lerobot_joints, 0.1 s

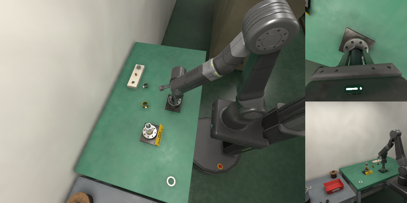R joints -6 30 109 0 41 156, 434 -29 918, 0 0 -100, 50 -87 0, 40. Torso joints 467. Base. Camera 416 417 1683, 17 -45 -88, -96 -26 -6
{"j1.pos": -5.6, "j2.pos": 29.7, "j3.pos": 109.0, "j4.pos": 0.0, "j5.pos": 41.5, "j6.pos": 155.7, "grip.pos": 36, "t1.pos": 466.5, "forward.pos": 0.0, "left.pos": 0.0, "turn_left.pos": 0.0}

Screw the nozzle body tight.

{"j1.pos": -5.6, "j2.pos": 29.6, "j3.pos": 109.0, "j4.pos": 0.0, "j5.pos": 41.7, "j6.pos": 157.2, "grip.pos": 53, "t1.pos": 466.6, "forward.pos": -0.1, "left.pos": 0.1, "turn_left.pos": 0.0}
